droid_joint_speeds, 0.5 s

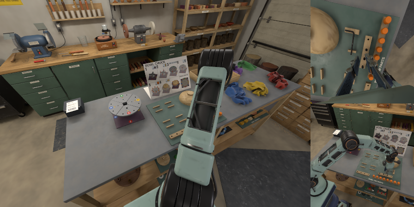R joints 45 53 -10 75 10 53 6, 412 -467 77, 0 1 -100, -89 -45 -1, 24. Torso joints 455. Base. Camera -5 99 716, 66 -31 -68, -43 -90 0

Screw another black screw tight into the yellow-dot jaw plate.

[0.09, 0.08, 0.02, -0.14, -0.02, 0.07, -0.16, 0.83, 0.000, 0.000, 0.000, 0.000]
